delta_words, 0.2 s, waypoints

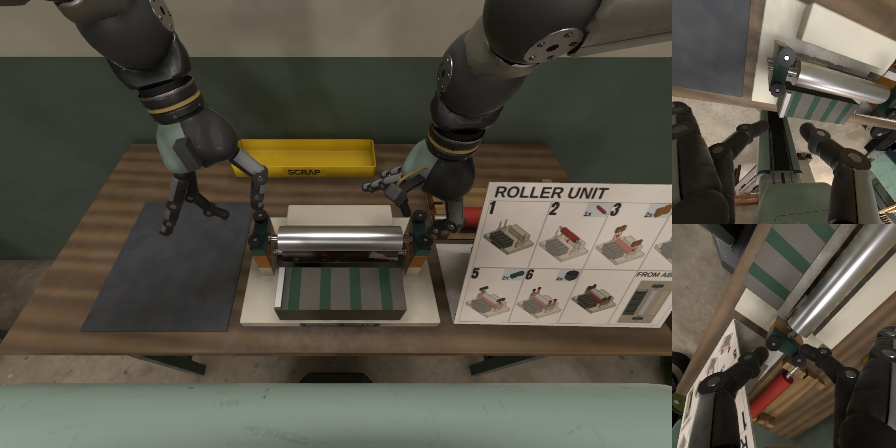R 138 366 266, 0 100 -1, -66 1 75, 35, tips 0 -27 145, 23 101 131, 0 26 147, -23 101 130. L -149 327 261, 19 97 -16, 97 -16 21, 35, tips 0 28 145, 23 -101 131, 0 -25 147, -23 -101 131. Base. Head 0 55. Camera 558, 0 82 57, 100 0 0

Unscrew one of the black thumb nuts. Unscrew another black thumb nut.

R right 0 open 1t500500500i500501499m500500500r500501499 L down 6 away 4 tipaway 5 ccw 1 tipleft 6 open 1t500501500i500498498m500500500r500498498 B500500500
